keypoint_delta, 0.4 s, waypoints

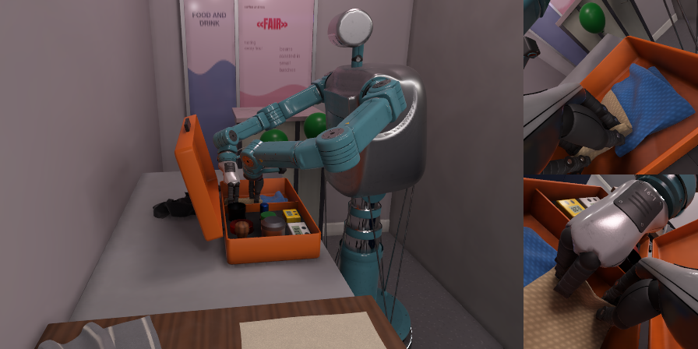R -94 496 1199, 0 100 0, 14 0 -99, 0, tips 16 35 125, 21 50 125, 4 50 125. L -21 497 1210, 0 100 0, 14 0 -99, 1, tips 15 -36 126, 22 -51 126, 4 -53 126. Base. Camera 1340, 0 31 95, 100 0 0

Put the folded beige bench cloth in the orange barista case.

R499500500498500525505500477t499490499i499518499m500518500 L499499501504500474497501524t501511498i500482499m500485499 B500500500
